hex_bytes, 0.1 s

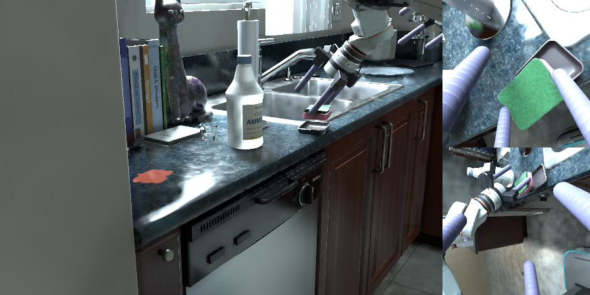R 522 91 1388, -83 50 -26, -4 41 91, 116. L 240 260 1307, -53 79 31, 79 31 53, 85. Camera 349, -1 28 96, 100 2 0

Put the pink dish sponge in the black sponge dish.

800800800800800800000827851851800800800446
